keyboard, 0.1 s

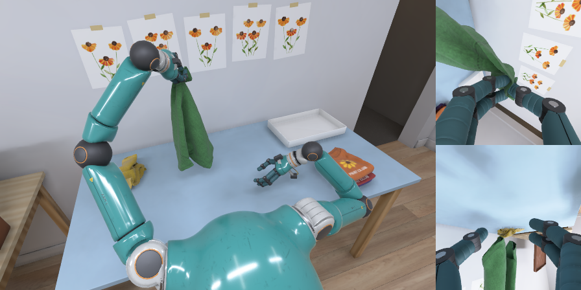R 133 689 689, -75 64 18, -23 1 -97, 59, tips 0 -39 146, 12 38 146, -12 38 147. L -144 268 795, 21 47 86, -15 -85 50, 0, tips 0 6 143, 12 -6 144, -12 -6 145. Base. Camera 843, -4 60 80, 100 6 0

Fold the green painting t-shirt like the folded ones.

L> f3 w7
